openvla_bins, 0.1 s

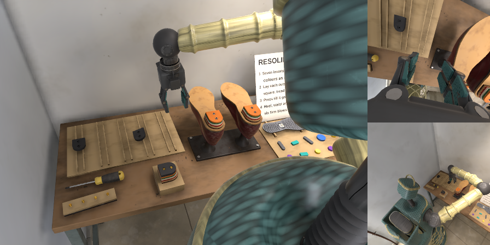R -31 -70 960, 7 71 70, 96 -24 14, 58. Base. Camera 822, 3 -74 -67

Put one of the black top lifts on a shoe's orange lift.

113 133 137 129 130 126 131 128 128 128
